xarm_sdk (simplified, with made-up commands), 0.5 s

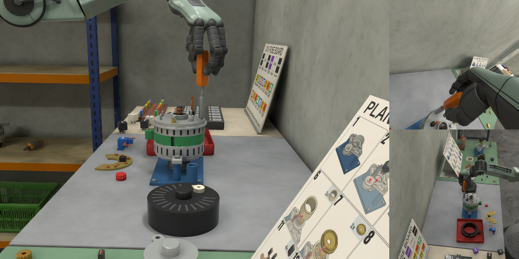R 651 -205 256, 0 0 -100, 13 -99 0, 35, tips 19 29 149, 31 83 150, 9 83 150, -14 48 79. Base. Camera 238 -950 323, 45 86 -25, 89 -46 2
arm.set_servo_cartesian([651.5, -204.6, 256.3, 179.8, 0.0, 7.3])
arm.set_gripper_position(260)
arm.move_thumb(19.3, 28.9, 148.5)
arm.move_index(31.2, 83.0, 150.2)
arm.move_middle(8.5, 83.4, 150.0)
arm.move_ring(-13.5, 48.3, 79.5)
base.move(0.0, 0.0, 0.0)

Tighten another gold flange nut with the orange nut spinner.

arm.set_servo_cartesian([651.8, -204.6, 256.2, 180.2, 0.0, 36.5])
arm.move_thumb(19.5, 28.4, 148.5)
arm.move_index(31.4, 83.7, 150.2)
arm.move_middle(8.5, 83.8, 150.0)
arm.move_ring(-13.5, 48.3, 79.1)
base.move(0.1, 0.0, 0.0)
